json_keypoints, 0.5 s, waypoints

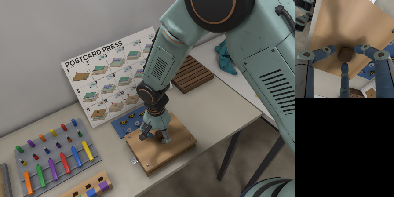R 406 161 862, 0 -3 -100, 100 9 0, 47, tips 0 -31 147, 27 16 147, -28 17 147. Base. Camera 0 334 1559, 63 -22 -75, -42 -90 -8
{"arm": {"points": [405.9, 164.8, 982.2, 372.7, 158.4, 862.3, 439.7, 164.3, 862.3], "thumb": [0.0, -31.2, 146.7], "index": [27.2, 15.7, 146.5], "middle": [-27.9, 16.5, 147.1]}, "base": [0.0, 0.0, 0.000]}

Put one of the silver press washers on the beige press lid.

{"arm": {"points": [444.3, 164.2, 1010.8, 411.1, 157.9, 890.8, 478.2, 165.6, 890.8], "thumb": [0.0, -31.3, 146.7], "index": [27.2, 16.5, 146.4], "middle": [-27.9, 16.4, 147.1]}, "base": [0.1, 0.0, 0.000]}
